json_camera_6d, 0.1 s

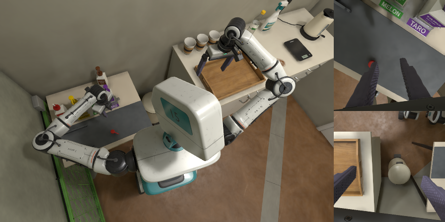R 221 -204 889, -12 39 91, -95 23 -22, 128. L -367 7 1096, -12 38 92, 40 -82 40, 42. Base. Camera 1231, 12 -39 -91
{"right": {"position": [0.221, -0.204, 0.889], "rotation": [0.290, 0.894, -0.341, -0.950, 0.225, -0.217], "gripper": 0.128}, "left": {"position": [-0.367, 0.007, 1.096], "rotation": [-0.907, -0.418, 0.056, 0.404, -0.824, 0.397], "gripper": 0.042}, "base": [0.000, 0.000, 0.000]}

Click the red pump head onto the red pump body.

{"right": {"position": [0.221, -0.204, 0.890], "rotation": [0.290, 0.894, -0.340, -0.950, 0.226, -0.216], "gripper": 0.128}, "left": {"position": [-0.365, 0.051, 1.117], "rotation": [-0.963, -0.270, -0.007, 0.243, -0.881, 0.406], "gripper": 0.042}, "base": [0.000, 0.000, 0.000]}
